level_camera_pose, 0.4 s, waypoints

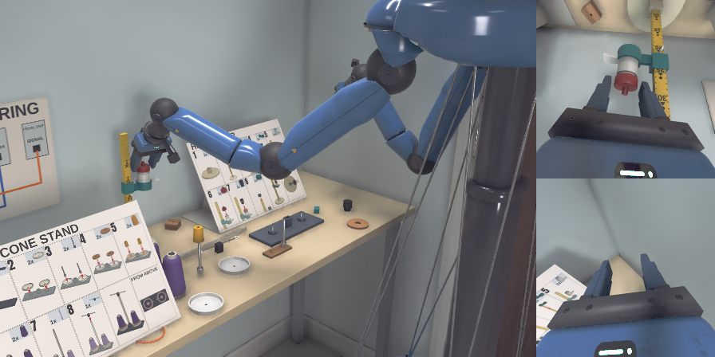R 265 484 2028, -16 57 81, 98 0 20, 52. L -353 571 1597, -39 81 44, -77 -3 -63, 49. Base. Camera 822, 0 36 93, 100 -1 0
R566621757484557581598500520052 L412643649461581544423497437049 B500500500

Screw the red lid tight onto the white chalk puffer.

L411643649457581541428497431049
